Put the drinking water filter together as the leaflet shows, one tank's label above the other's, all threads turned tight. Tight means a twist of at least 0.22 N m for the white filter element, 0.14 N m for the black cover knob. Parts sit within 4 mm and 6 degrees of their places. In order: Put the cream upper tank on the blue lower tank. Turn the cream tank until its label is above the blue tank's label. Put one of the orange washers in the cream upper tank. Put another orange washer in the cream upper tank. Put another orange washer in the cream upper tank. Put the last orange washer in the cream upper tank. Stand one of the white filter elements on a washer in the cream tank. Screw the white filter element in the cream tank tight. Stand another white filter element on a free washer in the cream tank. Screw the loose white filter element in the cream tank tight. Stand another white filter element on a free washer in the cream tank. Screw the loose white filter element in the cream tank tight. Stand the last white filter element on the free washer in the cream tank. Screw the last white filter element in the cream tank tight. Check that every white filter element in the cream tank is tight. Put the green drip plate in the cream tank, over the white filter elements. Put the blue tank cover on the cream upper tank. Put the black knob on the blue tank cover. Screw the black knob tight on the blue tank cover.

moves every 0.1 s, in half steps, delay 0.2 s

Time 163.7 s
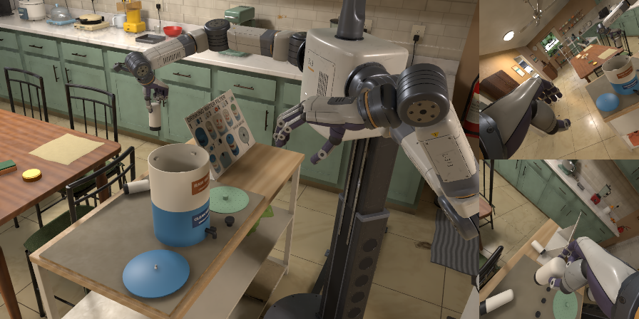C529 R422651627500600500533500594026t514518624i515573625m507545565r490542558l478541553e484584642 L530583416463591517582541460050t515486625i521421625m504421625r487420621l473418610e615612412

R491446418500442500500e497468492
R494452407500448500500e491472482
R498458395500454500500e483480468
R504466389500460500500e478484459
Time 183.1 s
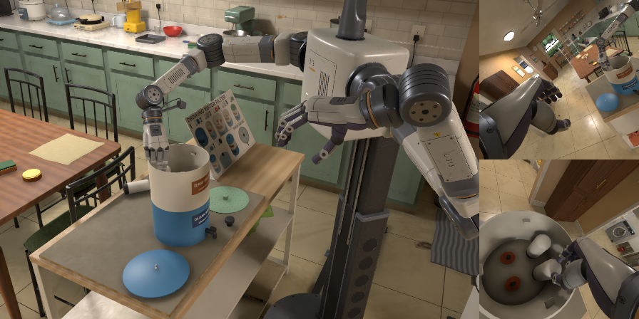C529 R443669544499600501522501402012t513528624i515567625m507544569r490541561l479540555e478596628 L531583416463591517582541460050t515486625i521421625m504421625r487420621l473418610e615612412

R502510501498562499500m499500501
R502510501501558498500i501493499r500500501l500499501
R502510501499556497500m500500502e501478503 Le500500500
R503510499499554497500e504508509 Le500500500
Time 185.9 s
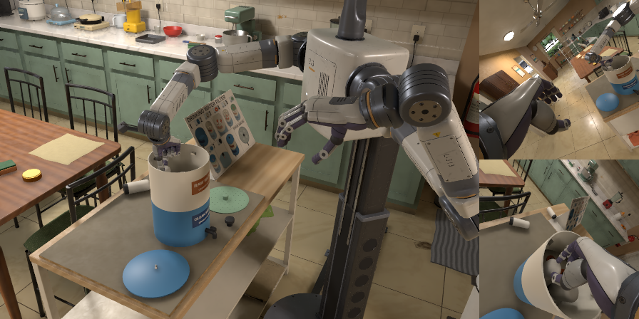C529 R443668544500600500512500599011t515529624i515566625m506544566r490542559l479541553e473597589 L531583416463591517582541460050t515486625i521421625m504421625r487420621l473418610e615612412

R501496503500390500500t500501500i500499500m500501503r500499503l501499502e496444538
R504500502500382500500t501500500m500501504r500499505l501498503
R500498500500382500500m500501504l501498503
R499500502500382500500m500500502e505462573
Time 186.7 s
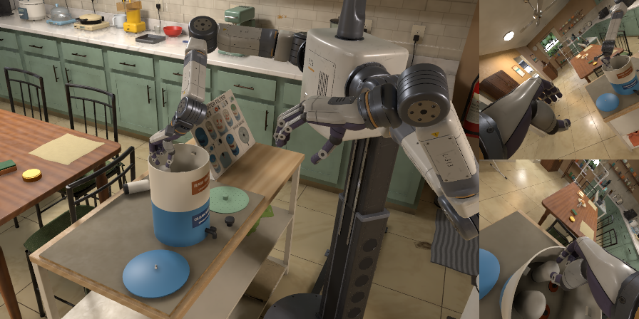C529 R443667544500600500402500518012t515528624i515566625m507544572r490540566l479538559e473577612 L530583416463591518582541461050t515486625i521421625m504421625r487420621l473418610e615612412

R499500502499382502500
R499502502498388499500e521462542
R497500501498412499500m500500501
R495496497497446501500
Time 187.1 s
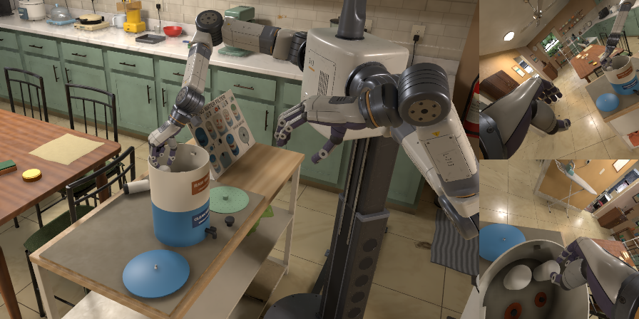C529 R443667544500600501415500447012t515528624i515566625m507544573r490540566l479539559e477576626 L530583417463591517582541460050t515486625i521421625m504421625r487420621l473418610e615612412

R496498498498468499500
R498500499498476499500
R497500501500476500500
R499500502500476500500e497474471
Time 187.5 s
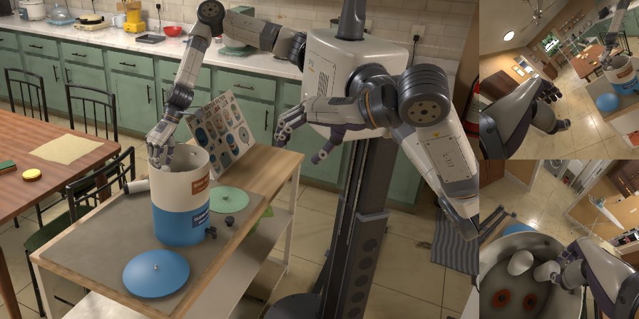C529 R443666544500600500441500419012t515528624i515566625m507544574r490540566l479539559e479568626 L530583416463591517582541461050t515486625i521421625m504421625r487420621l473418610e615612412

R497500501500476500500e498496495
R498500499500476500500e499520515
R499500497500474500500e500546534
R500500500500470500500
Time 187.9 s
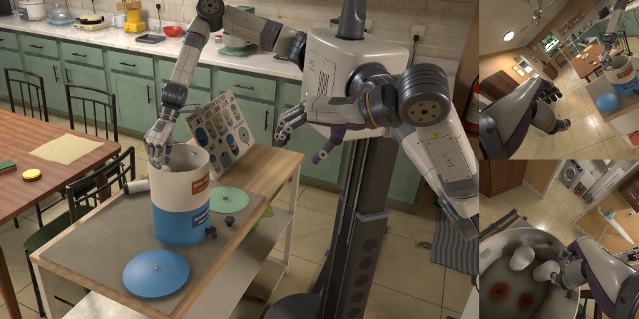C529 R443666544500600500456500410012t515528624i515566625m507544574r490540566l479539559e478563621 L530583416463591517582541461050t515486625i521421625m504421625r487420621l473418610e615612412

R501502503500456500500
R501500503500444500500e508606545
R499500502500438500500e507598522
R497500501500428500500e499590493
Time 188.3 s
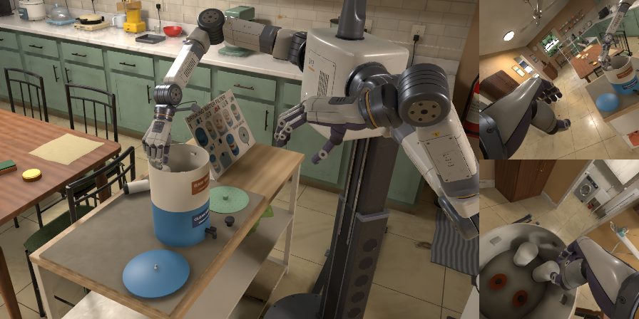C529 R443666544500600500485500401012t515528624i515566625m507544574r490540566l479539559e479581632 L530583416463591517582541460050t515486625i521421625m504421625r487420621l473418610e615612412

R498500499500408500500
R501500498500390500500
R502500496498382499500
R499500497500378500500e472514381
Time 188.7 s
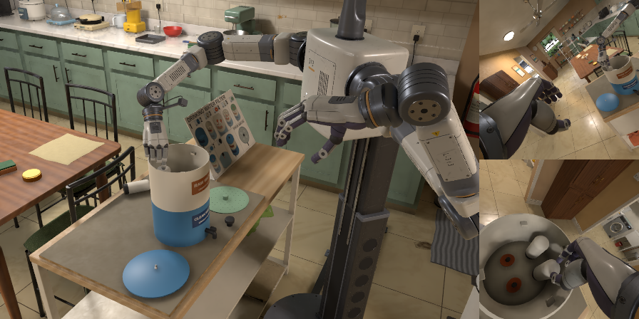C529 R443667545500600501544500410012t515528624i515566625m507544574r490540566l479539559e477596625 L530583416463591517582541460050t515486625i521421625m504421625r487420621l473418610e615612412

R499498497500380500500
R499496497502380501500e486488375
R501498498502380501500
R498496499503378504500e499480398
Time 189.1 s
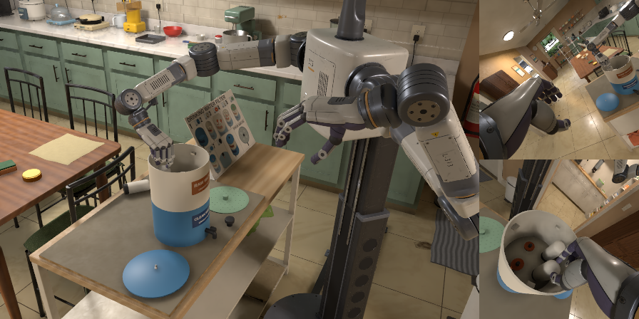C529 R443667544501600499596499473012t515528624i515566625m507544574r490540566l479539559e473598602 L530583416463591517582541460050t515486625i521421625m504421625r487420621l473418610e615612412

R498498499503380504500
R497504501503400504500
R497520501504444502500
R496526503502502501500
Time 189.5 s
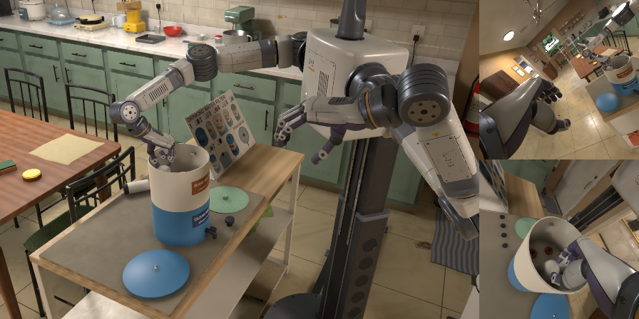C529 R443667544501600499590500544012t515528624i515566625m507544574r490540566l479539559e473596588 L530583416463591517582541460050t515486625i521421625m504421625r487420621l473418610e615612412

R497518501502562501500e502514514
R496512503502602501500i500499500e497512544
R496512503502618501500t501507499i501493499m500500499r500500499e498514578
R496512503500622500500t502507499m500500497r500500498l500501498
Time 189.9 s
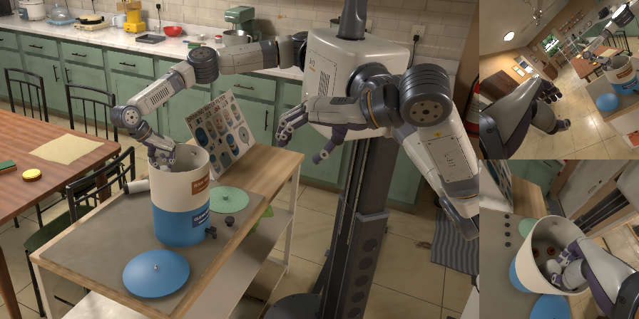C529 R443669544500600500595500532013t514527624i515567625m507544574r490540566l479539559e473598586 L531583416463591517582541460050t515486625i521421625m504421625r487420621l473418610e615612412

R498512504500622500500r500500497
R498512504500622500500i501493498m500500497
R498512504500620500500r500501498l500500499e522502622
R498512504500620500500t503506499l500500499e528488616
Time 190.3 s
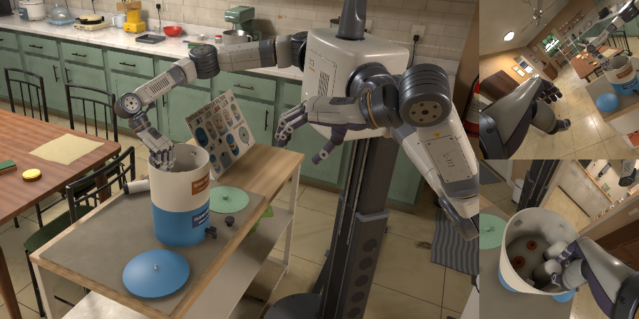C529 R443669544500600500587500451012t514528624i515566626m507544571r490540564l479539557e473600605 L531583416463591518582541460050t515486625i521421625m504421625r487420621l473418610e615612412

R498512504498616499500e529476601
R499510502498606499500
R501510503498586499500t503506499
R501510503498570499500
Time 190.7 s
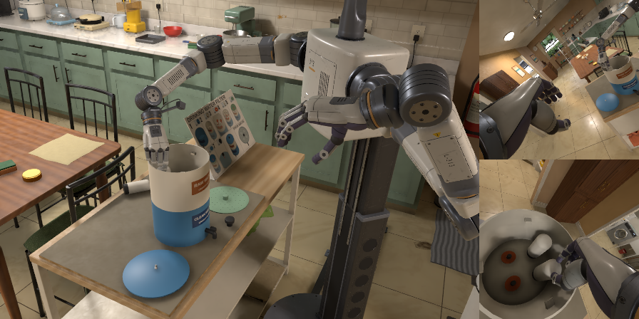C529 R443669544500600500525500403012t514528624i516567625m507544570r490541562l478540556e478597627 L531583416463591517582541460050t515486625i521421625m504421625r487420621l473418610e615612412

R501510503500560500500i500493499
R502510501500560500500t503506499e497452501
R502510501499556497500e493448487
R502510501499552497500t503506499e496466491 Le502500501
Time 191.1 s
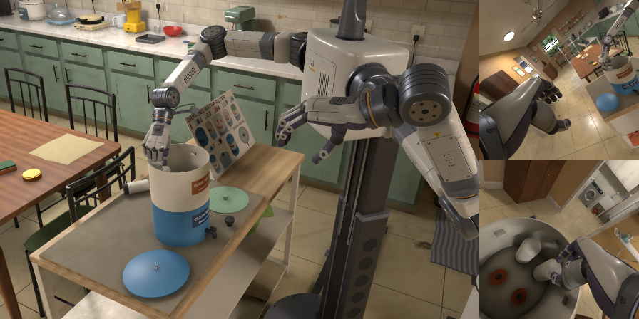C529 R443669544499600500477500403012t515528624i515566625m507544570r490541562l478540556e481591635 L531583416463591517582541460050t515486625i521421625m504421625r487420621l473418610e615612412

R502512501499550497500
R502510501500550500500
R502510501500558500500
R502510501500574500500m500500499
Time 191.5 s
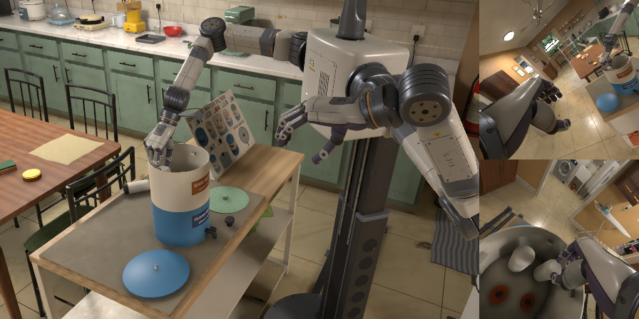C529 R443669544500600500440500420012t515528624i515566625m507544570r490541562l478540556e480585635 L531583416463591517582541460050t515486625i521421625m504421625r487420621l473418610e615612412

R503510499498590499500r500500499l501500499e491540475
R501510498500604500500e480534451
R501510498500614500500e474536428
R501510498500620500500e473540409
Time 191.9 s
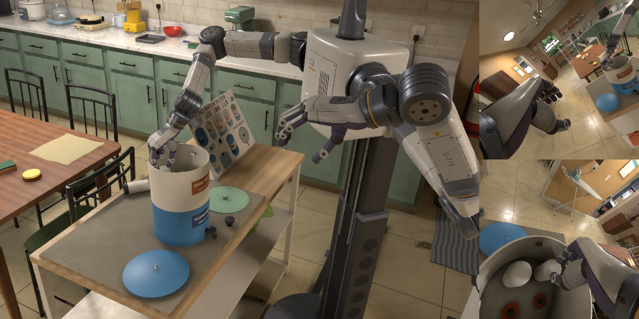C529 R443669545500600500406500466012t515528624i515566625m507544569r491541561l479540556e479592631 L531583417463591517582541460050t515486625i521421625m504421625r487420621l473418610e615612412

R499510497500622500500m499500499r499500499l500501499e476534404
R499510497500622500500e481536398
R499508497502620501500e490540402
R499508497502620501500e497542406
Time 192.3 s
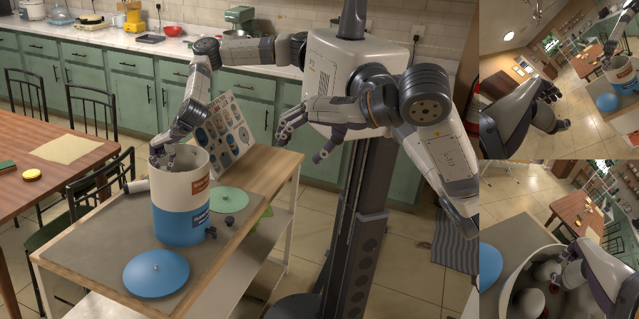C529 R443669545500600499412500547012t515527624i515566625m506544568r490541561l479540555e474599613 L531583416463591517582541460050t515486625i521421625m504421625r487420621l473418610e615612412

R499510497500622500500e496514408
R499510497500622500500m500500499e494482411
R498508499502616501500e495460423
R496508498502584501500r500501499e499474445
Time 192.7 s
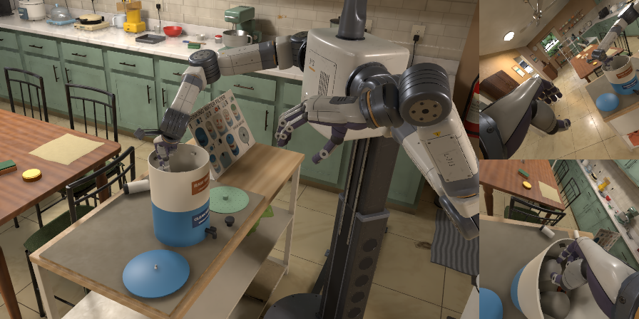C529 R443670545500600500466500594012t515528624i515566625m506544568r490541560l479540555e473603599 L531583416463591517582541460050t515486625i521421625m504421625r487420621l473418610e615612412

R496508498500540500500e500490473
hold
hold
hold
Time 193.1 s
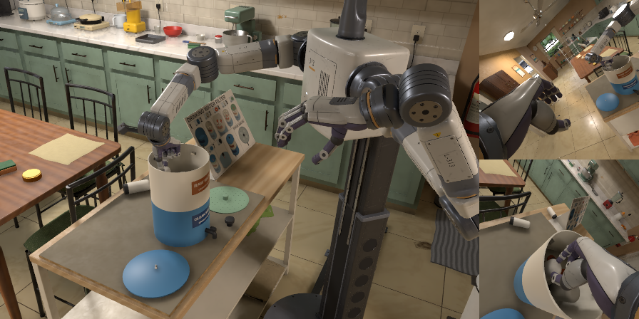C529 R443670544500600500513500599012t515528624i515567625m506544567r490542560l479541555e473598589 L531583416463591517582541460050t515486625i521421625m504421625r487420621l473418610e615611412

R496494500t502503499i501496499e497484501
R496482500499492502500t500501500i500499500e495462502
R496482500499454502500t500499500i500502500e493438505
R497490501499412502500t499497501i500501500m500500507r500498506l500499505e493436521
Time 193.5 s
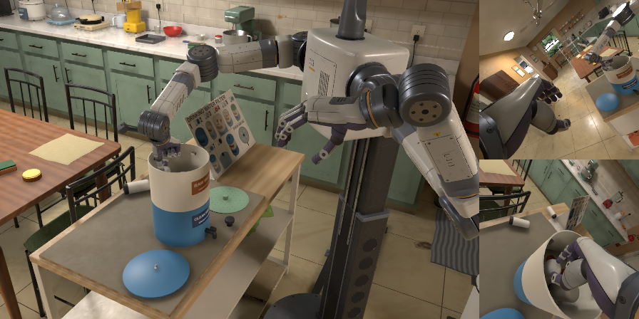C529 R443669544500600500512500599010t516529623i515565625m506544567r490542560l479541555e473597588 L531583416463591517582541460050t515486625i521421625m504421625r487420621l473418610e615612412

R502498501500386500500t499499501m500500504r500499503l500499503e496448543
R504498502500382500500i500499500
R502498501500380500500m500500502r500500502l500500501e502460571
R499500502500384500500m500500502
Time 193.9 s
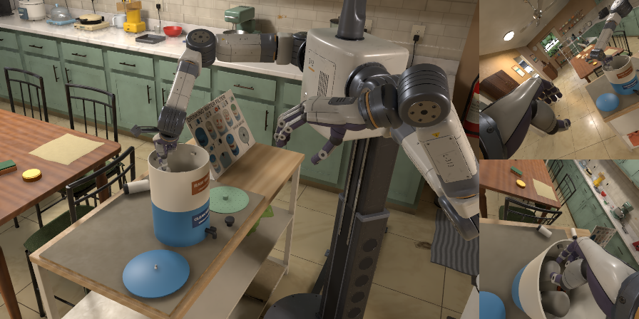C529 R443667544500600500443500582012t515528624i515566625m506544571r490541563l478539558e472583596 L531583416463591518582541461050t515486625i521421625m504421625r487420621l473418610e615612412

R497500501500382500500m500500502e511464587
R500502500500382500500m500500502r500500501l501500501e516484594
R501500498500382500500
R502500501498384499500m500500501e529514605
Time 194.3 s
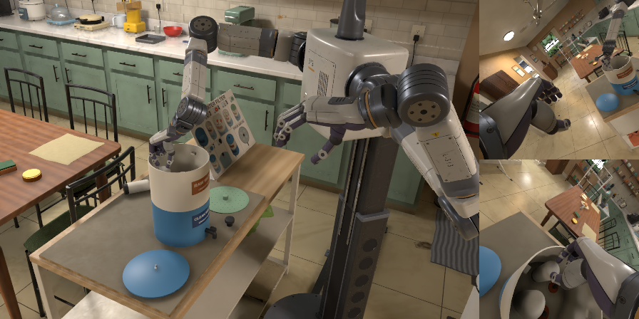C529 R443667544500600500403500523012t515528625i515566625m506543573r490540565l478539559e473578608 L530583416463591517582541460050t515486625i521421625m504421625r487420621l473418610e615612412

R499498502498386499500
R498502504498390499500
R494498499497420501500
R494498499497450501500e503464495
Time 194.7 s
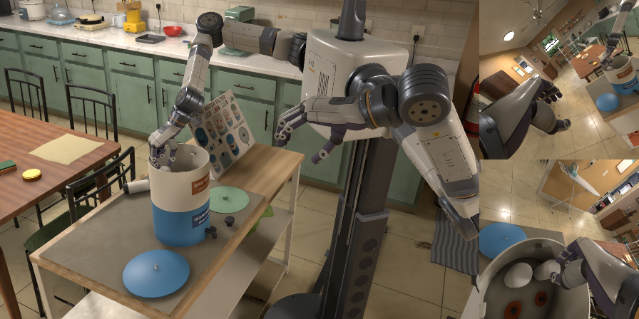C529 R444667544500600501416501445011t515528625i515566625m506543574r490540566l479539559e478578627 L530583417463591517582541460050t515486625i521421625m504421625r487420621l473418610e615612412

R497498496498472499500
R499500497498476499500
R497500501498476499500
R499500502500476500500e496460464
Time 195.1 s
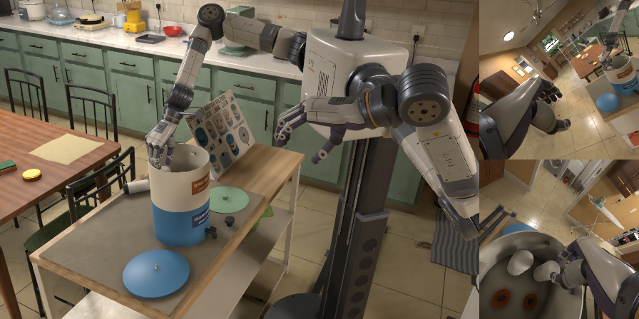C529 R443667544500600500442500418011t515528625i515566625m506543574r490540566l479539559e479570627 L530583416463591517582541461050t515486625i521421625m504421625r487420621l473418610e615612412

R497500501500478500500e497470471
R497500501500478500500
R498500499500476500500e500526518
R500500500500472500500
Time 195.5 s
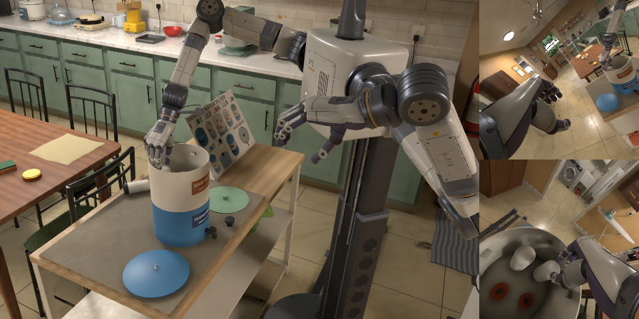C529 R443667544500600500455500411011t515528625i515566625m506543574r490540566l479539559e478564622 L530583416463591517582541460050t515486625i521421625m504421625r487420621l473418610e615612412

R500502500500460500500
R500500504500448500500
R500500504500440500500
R500500500500434500500e497556494
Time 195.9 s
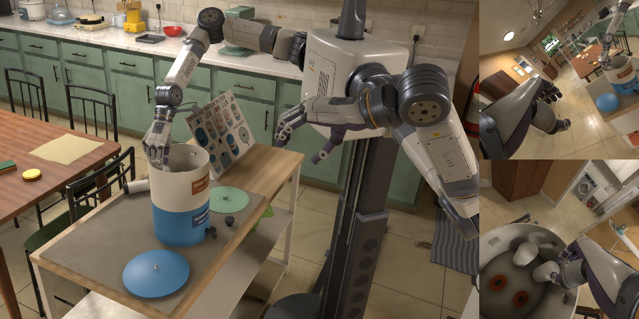C529 R443667544500600500477500403011t515528625i515566625m506543574r490540566l479539559e479574629 L530583416463591517582541460050t515486625i521421625m504421625r487420621l473418610e615612412

R499500497500420500500
R500502496500406500500
R501514498498430499500e484530449
R500528500500474500500e493518474
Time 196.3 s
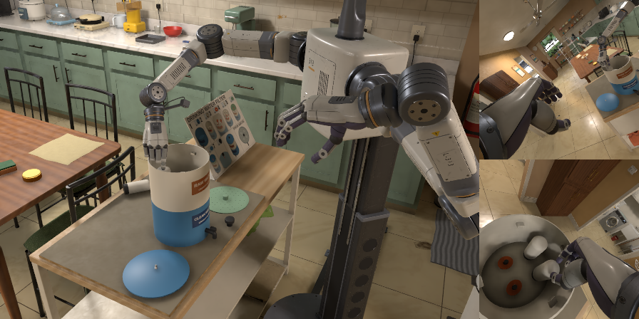C529 R443667545500600500527500404011t515528625i515566625m506543574r490540566l479539559e478588629 L530583416463591517582541460050t515486625i521421625m504421625r487420621l473418610e615612412

R501524503502534501500e506498519
R503514504502580501500e516474551
R503514504500590500500e517460549 Le498502499
R501512503498576499500t502500500e510454528 Le498502499
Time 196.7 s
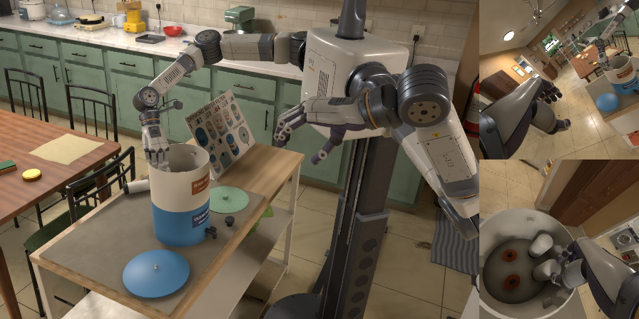C529 R443670544500600501532500405012t514528624i515566625m506543574r490540566l479539559e476592624 L530583416463591517582541460050t515486625i521421625m504421625r487420621l473418610e615612412

R500512500500564500500t503500500
R502512501500558500500t504500500i500498500
R503512499500548500500t503499500i499499500
R504512502498534499500t502506499i500495499m500500499
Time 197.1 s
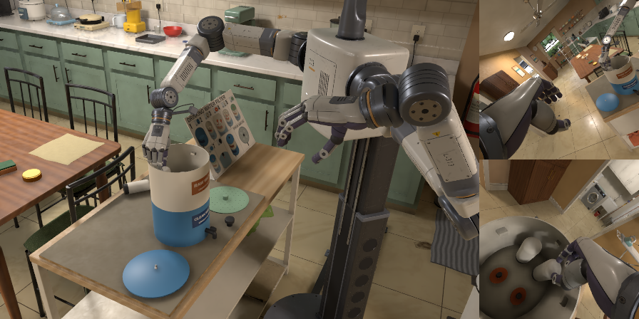C529 R442670544500600500475500403013t513527624i515566625m506543574r490540566l479539559e478578629 L531583416463591517582541460050t515486625i521421625m504421625r487420621l473418610e615612412

R503512504499526497500t502508499i501494499m500500497r500500498l500500498e494446454
R503510504499522497500r500500497e498472474
R506512501501520498500m500500497l500500497e500508504
R504512500501520498500i501494498m500500497r500501497
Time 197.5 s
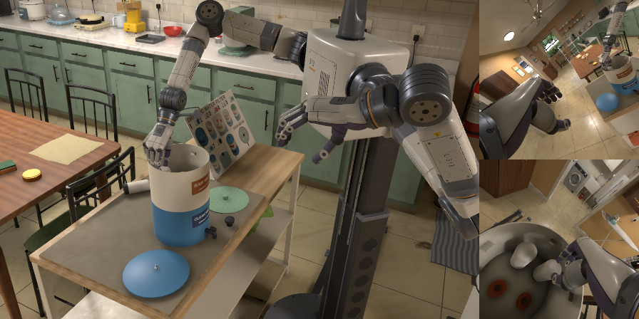C529 R443670544500600500458500409012t513528624i515566625m506543573r490540565l479539558e477568622 L531583416463591517582541460050t515486625i521421625m504421625r487420621l473418610e615612412

R502512501499522497500t505507499l500501498
R501512503498522499500m500500498r500501498
R502510501500522500500i500494499m500500498l500501498
R502510501500520500500l501500499
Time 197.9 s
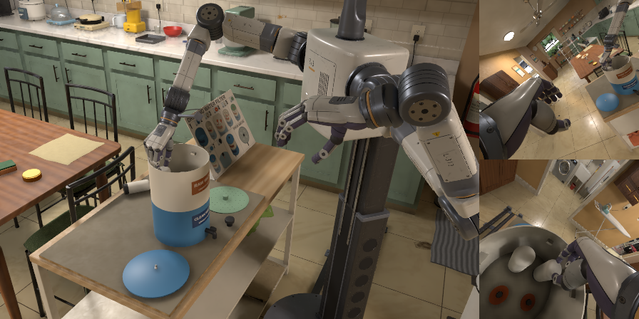C529 R443670544500600500445500416012t511528624i516566625m506543569r490541562l478540556e478571625 L531583417463591517582541460050t515486625i521421625m504421625r487420621l473418610e615612412

R503510499498520499500
R503512499498528499500m500500501l501499501
R503512499499558497500e498546504
R502512501501590498500e490552484
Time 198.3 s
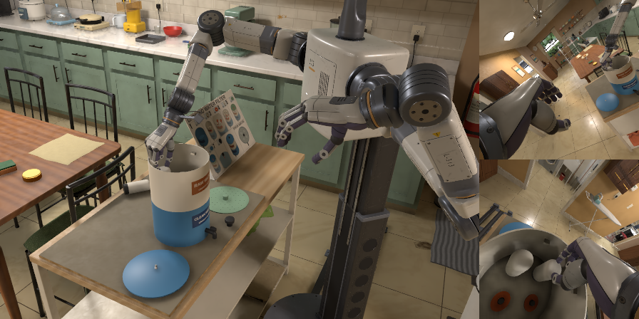C529 R443670544500600500431500427012t513528624i515566625m507543568r490541561l479540555e479579630 L531583416463591517582541460050t515486625i521421625m504421625r487420621l473418610e615612412

R503510499500610500500m500501500e482548457 Le500500500
R501510498499618502500m500501499r500500499l500501499e476542429
R501510498499620502500e475534415
R501510498499620502500m500500499e477532405
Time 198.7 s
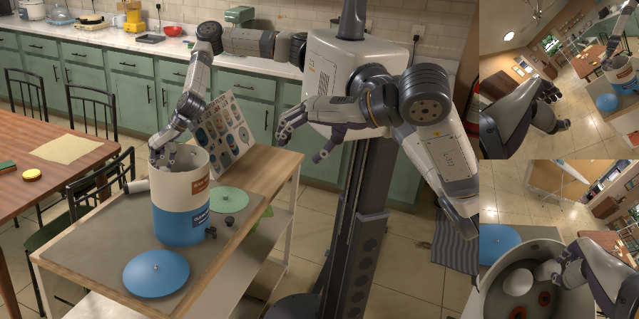C529 R443670545500600500401500488012t513528624i515566625m507544568r490541561l479540555e476587623 L531582416463591517582541460050t515486625i521421625m504421625r487420621l473418610e615612412

R499510497500620500500m500500499r500501499l500500499e482530396
R499510497500620500500m500500498r500501498e489528404
R499510497502620501500l500500499e497536415
R499510497502620501500e503542425
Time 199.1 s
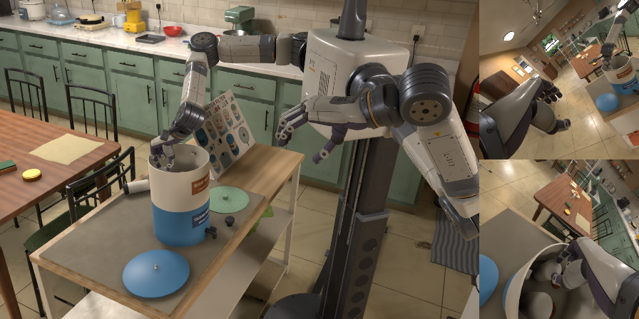C529 R443670545500600499419500558012t512528624i515566625m507544567r490542560l478541554e473591609 L531582416463591517582541460050t515486625i521421625m504421625r487420621l473418610e615612412

R498510499500620500500t505506499i501495499e504532428
R498510499500616500500e504504432
R496508498502578501500e503492452
R496508498502536501500t508506499i500494498e501494476
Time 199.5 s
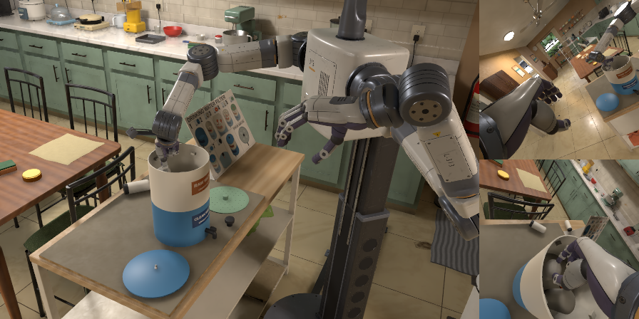C529 R443670545500600500488500599012t511528624i516566625m507544566r490542558l478541553e472598594 L531583416463591517582541460050t515486625i521421625m504421625r487420621l473418610e615612412

hold
Rm500500499l500500499
R493508501t508505500m499500500
Rt504503500i500497500m500500501l501500500
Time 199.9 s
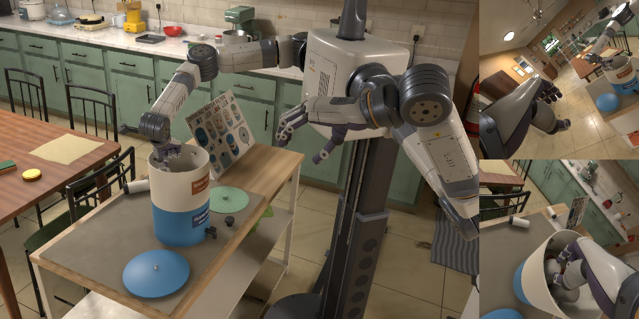C529 R444670544501600501512499599010t511529623i515566625m507544565r490542558l478541553e473596588 L531583416463591517582541460050t515486625i521421625m504421625r487420621l473418610e615612412

Rt501500500i500499500m500500501l500500501
Rt500498500i500502500
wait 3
R496496500
R496476500t503499500e497470501
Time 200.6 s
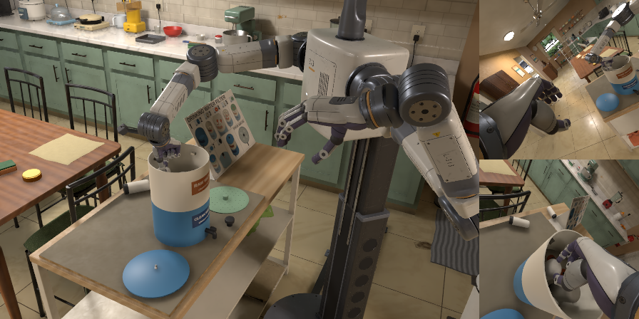C529 R443670544501600501513499599013t509528623i515568625m507544566r490542558l478541553e473596588 L531583416463591517582541460050t515486625i521421625m504421625r487420621l473418610e615612412

R496454500e496444500
R497438501499500502500t502498500m500500503r500500502l500500502e495430502
R496442507500498504500t502487501i500511500m500499505r500500503l501499504e498432504
R485454519501494507500t503484501i500515500m500500502r500501504e500436509
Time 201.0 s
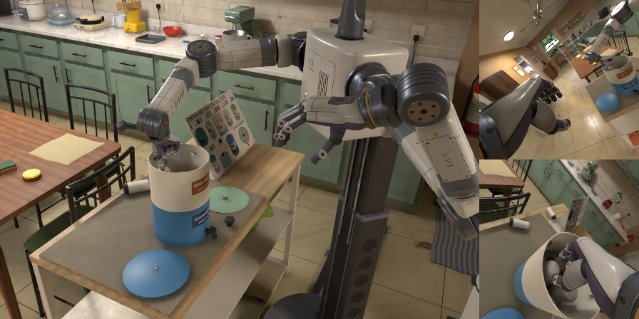C529 R443666544500600500513500599014t511527623i515568625m507544566r490542558l478541553e472591588 L530583416463591517582541460050t515486625i521421625m504421625r487420621l473418610e615612412

R468466540501488512500m500500505r500498505l501499503e500448527
R451470564502484514500t502493500i500506500l500499502e502454553
R439472588501482516500r500498503l500500502
R435480604501482516500m500500502
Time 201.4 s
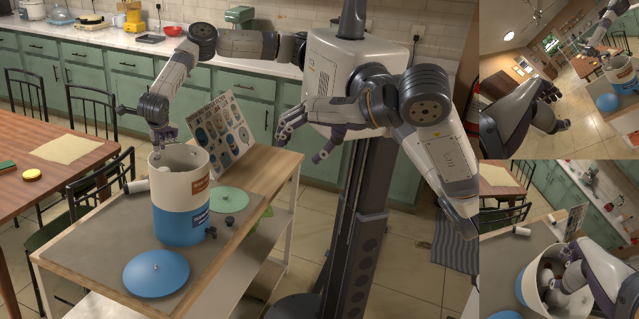C529 R440656548495600501509500600034t514513624i515581625m507544570r490542563l479539557e472578590 L531583416463591517582541461050t515486625i521421625m504421625r487420621l473418610e615612412

R435496613500484513500
R440516615501488512500
R444540615499490511500
R452560610499490511500e516552587
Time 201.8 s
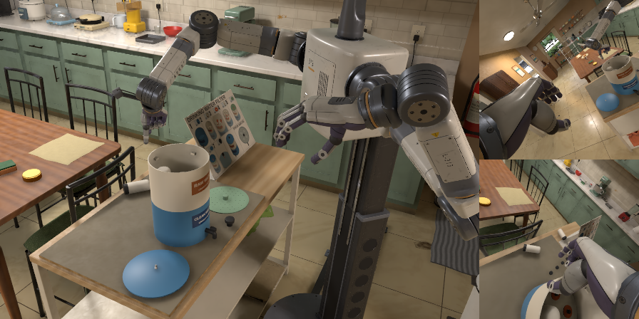C529 R426652568485599500496500600038t515510624i515583625m507544574r490540566l478539559e473573607 L530583416463591517582541460050t515486625i521421625m504421625r487420621l473418610e615612412

R461576601498488512500e517562579
R472594593500486513500e522570570 Le500500500
R480604582499484515500e522568557
R489612569498484517500e526574550
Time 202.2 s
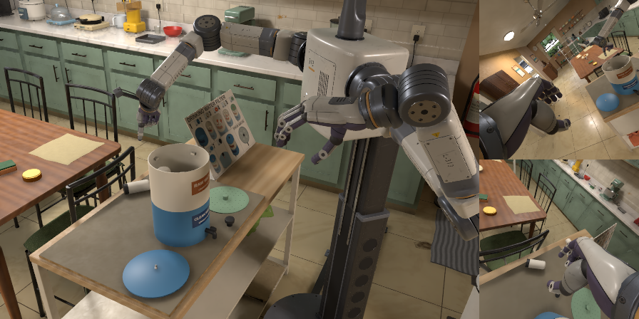C529 R416663590478597497489500599038t515510624i515583625m507544574r490540566l478539559e476581624 L530583416463591518582541461050t515486625i521421625m504421625r487420621l473418610e615612412

R494616560494482520500e524572540
R501624550494480520500e531580536
R506622541493480521500e535584532
R509620534493480521500e541592526
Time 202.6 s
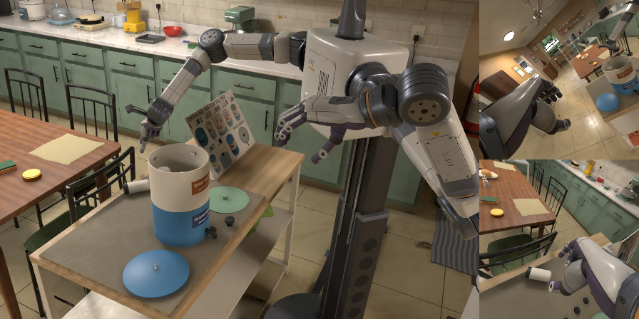C529 R413685605468594493477500597038t515510624i515583625m507544574r490540566l478539559e481595634 L530583416463591517582541460050t515486625i521421625m504421625r487420621l473418610e615612412

R509604525493480519500e538584518
R510582519494484515500e535568511
R509552509494490511500e522548505
R504526502
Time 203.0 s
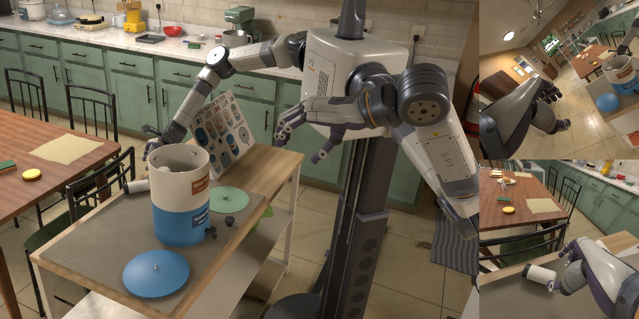C529 R413708612458589483463500593038t515510624i515583625m507544574r490540566l478539559e488612640 L530583416463591517582541460050t515486625i521421625m504421625r487420621l473418610e615612412

R501508498
hold
hold
hold
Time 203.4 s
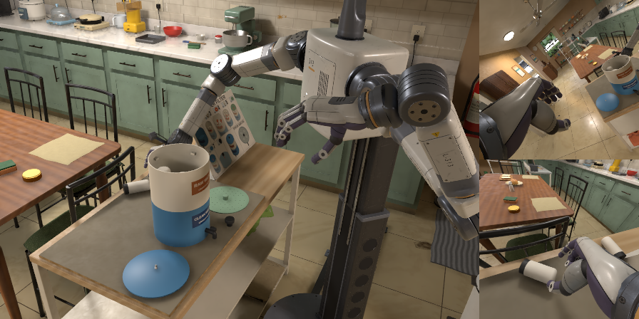C529 R414715614454586479459500591038t515510624i515583625m507544574r490540566l478539559e491618640 L530583416463591517582541460050t515486625i521421625m504421625r487420621l473418610e615612412

hold
R493524496e505528487
R483548493502498501500e511554470
R483564493e514566460
R485560494e517562459
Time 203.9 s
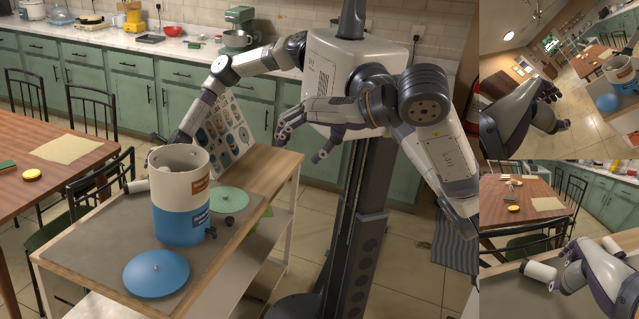C529 R414716613454586479459500591038t515510624i515583625m507544574r490540566l478539559e492620640 L530583416463591517582541460050t515486625i521421625m504421625r487420621l473418610e615612412

R493554496e517554464
R498540499e517542471
R500522500e511524483
hold
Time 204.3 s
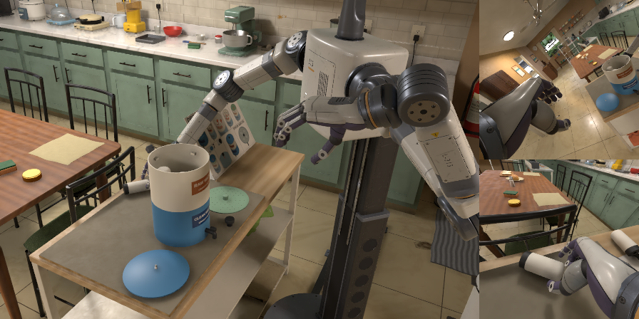C529 R411729612454587480458499591038t515510624i515583625m507544574r490540566l478539559e496634630 L530583416463591517582541460050t515486625i521421625m504421625r487420621l473418610e615612412

hold
Rt500506500i500494500
hold
hold
